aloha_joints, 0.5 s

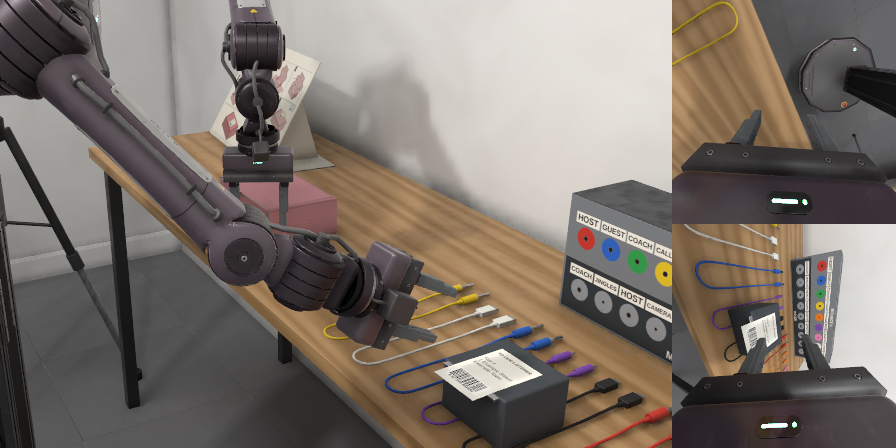R joints 65 84 -113 81 19 22 -7, 544 -499 971, 82 33 -47, 43 17 88, 50. L joints 90 -3 -113 91 -67 -1 86, 373 -76 938, 0 0 -100, -99 13 0, 64. Torso joints 844. Base. Camera 254 -1374 1446, 17 91 -37, 98 -18 1
[1.564, -0.045, -1.975, 1.589, -1.165, -0.020, 1.499, 0.58, 1.138, 1.461, -1.970, 1.410, 0.333, 0.378, -0.127, 0.46, 0.844, 0.000, 0.000, 0.000]

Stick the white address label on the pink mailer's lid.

[1.563, -0.048, -1.975, 1.585, -1.166, -0.019, 1.500, 0.58, 1.136, 1.459, -1.970, 1.405, 0.337, 0.381, -0.123, 0.46, 0.844, -0.003, -0.008, -0.031]
